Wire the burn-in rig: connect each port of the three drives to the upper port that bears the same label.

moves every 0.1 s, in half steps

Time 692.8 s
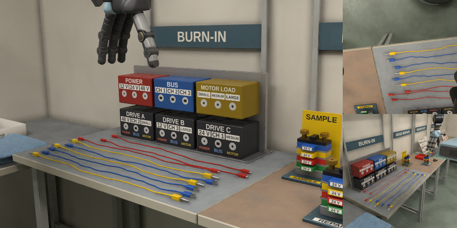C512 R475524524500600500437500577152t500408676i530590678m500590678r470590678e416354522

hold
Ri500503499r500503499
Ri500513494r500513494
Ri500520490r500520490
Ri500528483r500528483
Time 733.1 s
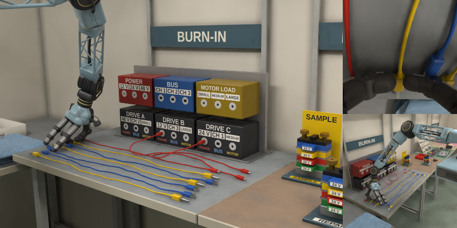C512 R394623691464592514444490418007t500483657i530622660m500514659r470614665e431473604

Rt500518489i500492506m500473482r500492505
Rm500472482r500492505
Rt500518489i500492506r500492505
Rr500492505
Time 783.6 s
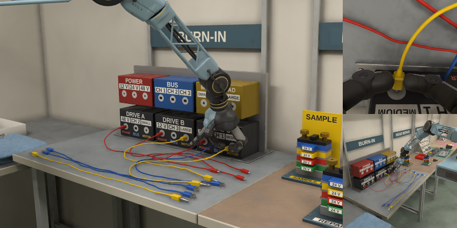C512 R546613618518592534420493560013t500480658i530623658m500516660r470626656e459474545

R490500485493500507500i500501499m500509501
R486502484493500509500m500504501
R486504486493498507500t500500499i500503497m500499500
Rt500501500i500504496
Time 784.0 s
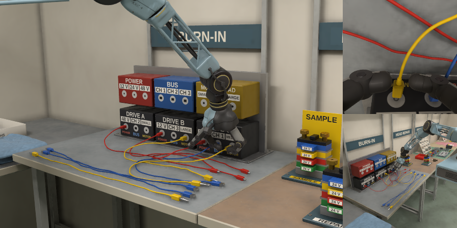C512 R543613615513595530420492560020t500478658i530622660m500521660r470624657e459473546

R498502498498500502500t500501500
hold
Rm500499500
hold
Rt500501500i500503497m500498500
Rt500505500m500495500
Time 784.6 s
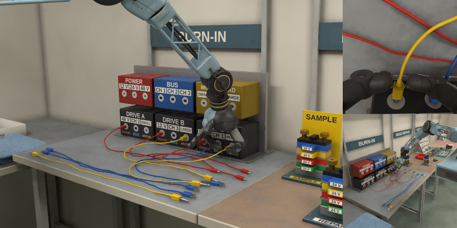C512 R543614614512595530421491560017t500479658i530622660m500519660r470624658e459473546

Rm500495500
Rm500495500
Rt500504500m500495500
Rt500504500m500495500
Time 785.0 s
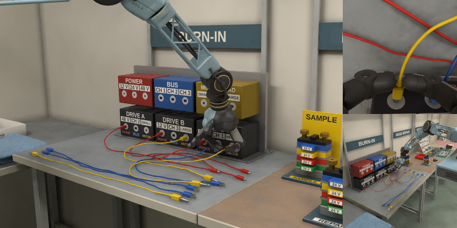C512 R543614614512595530421491560007t500483658i530621661m500513660r470624658e459473546

Rt500504500m500495500
Rt500503498m500494497
Rt500511493i500500499m500482489r500497503
Rt500518488i500497503m500473481r500493506
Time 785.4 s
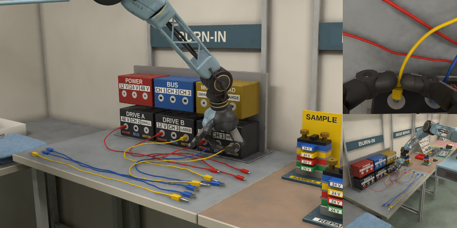C512 R543614614512595530421491560001t500485659i530620661m500509659r470624658e459473546

Rt500520486i500494505m500473480r500490508
R503498504i500494505m500474481
R507498509t500518488i500493505m500476484r500492506
R512496512t500514491i500493505m500480488r500492505
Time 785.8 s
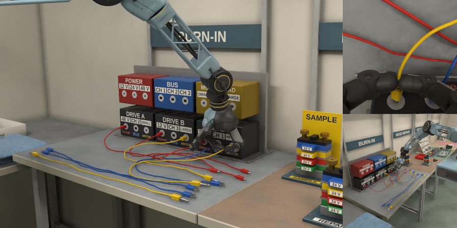C512 R543614615512595530421491560000t500486658i530612667m500508658r470614666e459474547

R514496516t500516490m500477486r500492505
R517496520t500518488i500496502m500475483r500492505
R521494523i500499501m500474482r500492505
R524494525i500499500r500492505
